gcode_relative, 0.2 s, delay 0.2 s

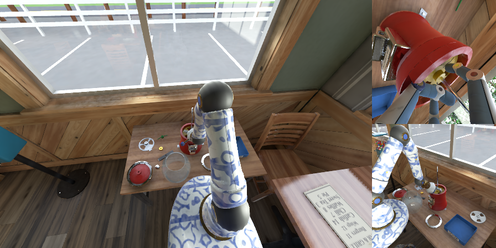R 542 36 167, 66 1 -75, 75 0 66, 49, tips 0 28 102, 29 17 147, -30 17 146. Base. Head -7 49. Camera 18 142 882, 66 -8 -75, -12 -99 0

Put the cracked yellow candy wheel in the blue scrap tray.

G91 G1 X0.0 Y0.1 Z1.8 A0.0 B0.1 C0.5 S48.3
